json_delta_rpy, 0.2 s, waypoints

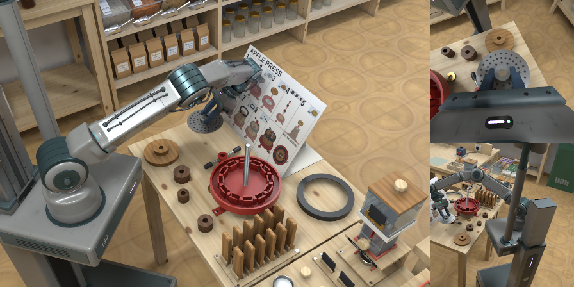R 303 480 917, -58 -32 -75, -50 87 1, 35. Base. Camera 647 -653 1936, -19 69 -70, 97 26 0

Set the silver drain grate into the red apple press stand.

{"arm": {"position": {"x": 28.2, "y": -30.3, "z": 43.8}, "rotation": {"roll": -0.5, "pitch": -0.1, "yaw": 16.0}, "grip": 0.22}, "base": {"forward": -0.3, "left": 0.0, "turn_left": 0.0}}
